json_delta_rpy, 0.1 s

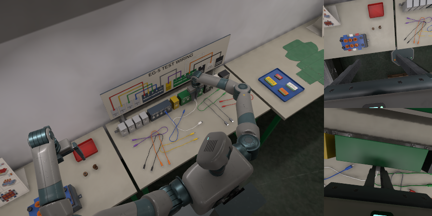R 699 -405 55, -1 0 -100, 0 -100 0, 16. L 427 551 542, 0 0 -100, 0 -100 0, 128. Base. Camera -135 354 1513, 50 -28 -82, -53 -85 -4

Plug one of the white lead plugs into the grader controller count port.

{"right": {"position": {"x": 2.6, "y": 0.2, "z": 0.1}, "grip": 0.00}}
